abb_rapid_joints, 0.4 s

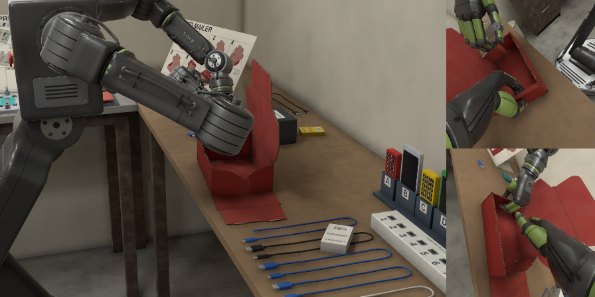R joints 62 33 -90 129 21 -76 53, 384 -19 907, 22 -9 -97, 72 68 10, 0, tips 64 96 79, 23 81 105, 5 84 111, -13 79 106, -32 68 91. L joints 90 42 -120 95 -63 40 119, 432 147 845, 1 12 -99, 8 99 12, 3, tips 16 -37 123, 23 -54 123, 9 -55 121, -10 -44 56, -22 -42 51. Torso joints 456. Base. Camera -49 -1480 1471, 27 90 -35, 96 -29 -1
T_ROB_R: MoveAbsJ [62.0,33.2,-90.1,129.4,20.7,-76.1,52.7], vmax, fine, tool0;
T_ROB_R: g_MoveTo 0.0;
T_ROB_R: Set_thumb [64.3,95.9,79.3];
T_ROB_R: Set_index [23.5,80.8,105.1];
T_ROB_R: Set_middle [4.7,84.4,111.1];
T_ROB_R: Set_ring [-13.4,78.6,105.7];
T_ROB_R: Set_little [-31.7,68.4,91.0];
T_ROB_L: MoveAbsJ [89.6,41.7,-120.4,94.8,-62.8,39.7,119.4], vmax, fine, tool0;
T_ROB_L: g_MoveTo 3.2;
T_ROB_L: Set_thumb [15.9,-36.6,122.7];
T_ROB_L: Set_index [23.0,-54.3,122.6];
T_ROB_L: Set_middle [9.0,-55.3,121.4];
T_ROB_L: Set_ring [-10.3,-43.6,55.7];
T_ROB_L: Set_little [-21.7,-41.7,50.7];
Set_torso [456.4];
Set_base [0.0,0.0,0.0];

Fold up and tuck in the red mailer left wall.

T_ROB_R: MoveAbsJ [55.0,21.2,-90.9,128.4,3.0,-93.9,67.2], vmax, fine, tool0;
T_ROB_R: Set_thumb [64.1,96.0,79.1];
T_ROB_R: Set_index [23.6,81.4,104.5];
T_ROB_R: Set_middle [3.9,84.3,111.4];
T_ROB_R: Set_ring [-13.4,79.1,106.3];
T_ROB_R: Set_little [-31.7,69.2,91.4];
T_ROB_L: MoveAbsJ [89.1,41.3,-120.9,94.4,-63.1,39.5,119.6], vmax, fine, tool0;
T_ROB_L: g_MoveTo 0.0;
T_ROB_L: Set_thumb [20.9,-72.4,102.8];
T_ROB_L: Set_index [20.7,-42.3,117.4];
T_ROB_L: Set_middle [5.5,-42.7,115.4];
T_ROB_L: Set_ring [-10.4,-43.6,55.6];
T_ROB_L: Set_little [-21.2,-41.5,51.4];
Set_base [0.0,-0.1,0.0];
